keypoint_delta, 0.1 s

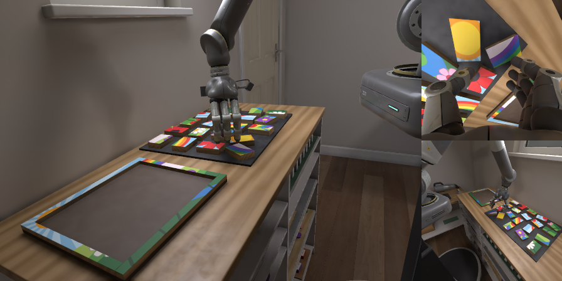R 21 313 867, 2 98 -20, 9 -20 -98, 74, tips 0 -49 176, 30 48 178, 0 48 178, -30 48 178. Base. Camera 385, -3 36 93, 100 8 0

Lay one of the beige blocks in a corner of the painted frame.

R501501501499501504500499495t500500500i500500500m500500500r500500500 B500500500
